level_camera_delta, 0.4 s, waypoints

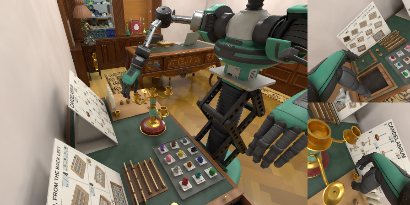R -118 404 729, -8 98 18, -58 10 -81, 43, tips 14 18 124, 24 76 126, 7 75 125, -10 40 66, -21 39 59. L 263 264 242, 0 100 -1, 91 0 40, 96, tips 15 12 123, 21 -106 124, 4 -106 125, -13 -107 122, -28 -104 102. Base. Camera 579, 0 53 85, 100 0 0

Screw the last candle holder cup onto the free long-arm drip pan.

R412594515503444504501t500500500i500501500m500500500r500500500l500501499 L500500500
